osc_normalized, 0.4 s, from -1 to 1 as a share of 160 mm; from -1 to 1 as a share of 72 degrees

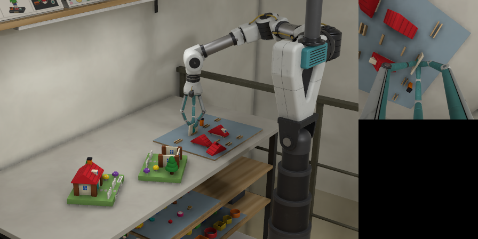R 571 -95 53, 0 0 -100, 100 9 0, 3, tips 0 -12 199, 5 3 199, -4 3 199. Base. Camera -922 1676 1001, 62 -69 -37, -75 -66 0

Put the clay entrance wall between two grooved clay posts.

[-0.018, 0.049, 0.183, 0.001, 0.001, -0.034, 0.93, 0.000, 0.027, -0.006, -0.031, -0.018, -0.014, 0.043, -0.022, -0.019, 0.000, 0.000, 0.000]
